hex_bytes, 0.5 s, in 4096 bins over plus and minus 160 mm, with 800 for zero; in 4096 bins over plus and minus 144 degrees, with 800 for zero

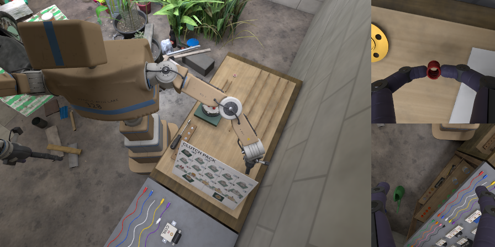R -595 687 144, 0 100 0, 100 0 5, 126, tips 0 -74 146, 0 74 147. L 316 1052 182, 17 98 -6, -31 0 -95, 14, tips 0 17 130, 0 -14 131. Base. Camera 1961, -4 92 39, 100 4 0

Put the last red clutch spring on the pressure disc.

8058007FF8008008000008008008008008008004A23E6634842801683FF6800800800800800800800800800
